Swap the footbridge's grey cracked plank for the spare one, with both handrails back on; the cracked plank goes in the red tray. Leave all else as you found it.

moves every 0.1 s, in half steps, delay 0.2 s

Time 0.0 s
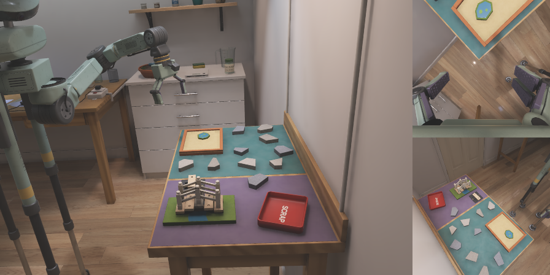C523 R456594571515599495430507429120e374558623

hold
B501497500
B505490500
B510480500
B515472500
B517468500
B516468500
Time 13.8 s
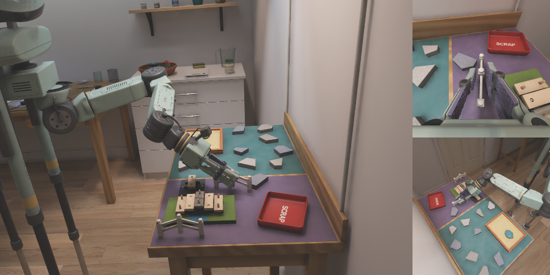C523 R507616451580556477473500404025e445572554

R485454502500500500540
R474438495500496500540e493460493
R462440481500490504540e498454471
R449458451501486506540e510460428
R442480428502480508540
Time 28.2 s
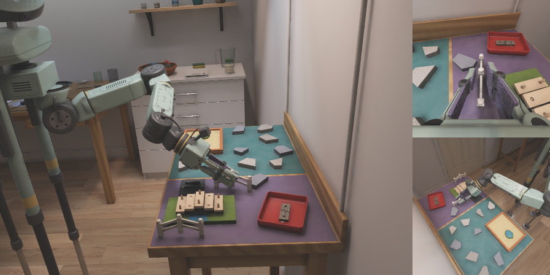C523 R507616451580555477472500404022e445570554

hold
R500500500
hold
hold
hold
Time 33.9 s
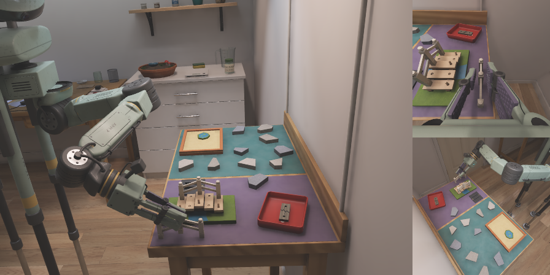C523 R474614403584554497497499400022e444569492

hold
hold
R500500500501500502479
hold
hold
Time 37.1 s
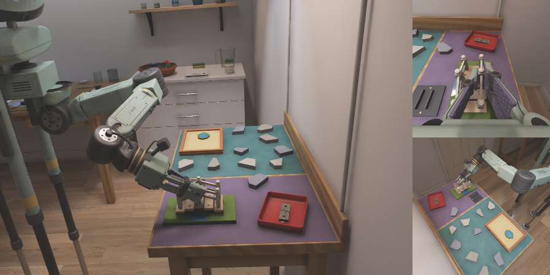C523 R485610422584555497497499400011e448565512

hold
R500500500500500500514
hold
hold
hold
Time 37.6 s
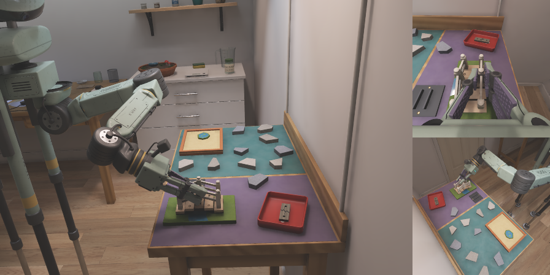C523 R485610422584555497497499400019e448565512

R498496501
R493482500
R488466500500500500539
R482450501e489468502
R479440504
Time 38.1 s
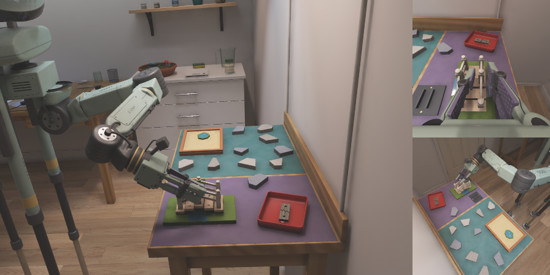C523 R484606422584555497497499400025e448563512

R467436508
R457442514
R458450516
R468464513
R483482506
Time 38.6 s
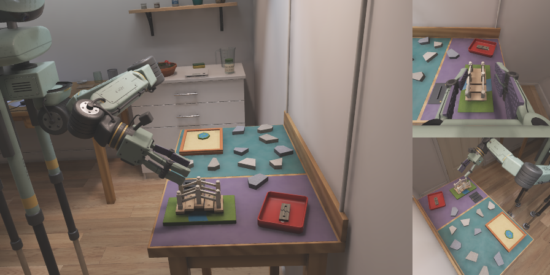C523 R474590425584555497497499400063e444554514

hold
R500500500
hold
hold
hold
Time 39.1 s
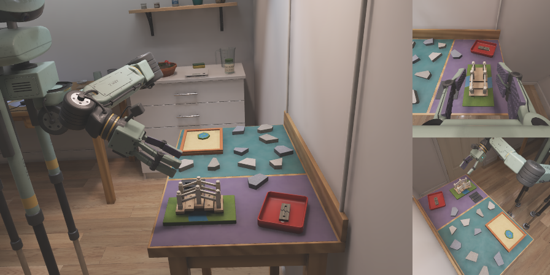C523 R472588426584555497497499400064e444552515

hold
hold
hold
hold
hold
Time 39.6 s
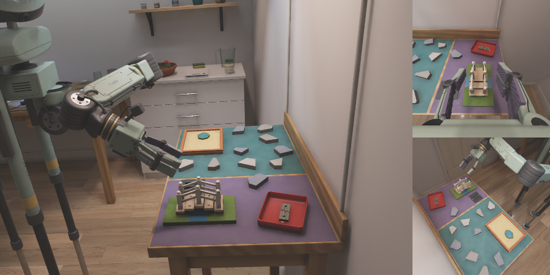C523 R472588425584555497497499400064e444552514

done
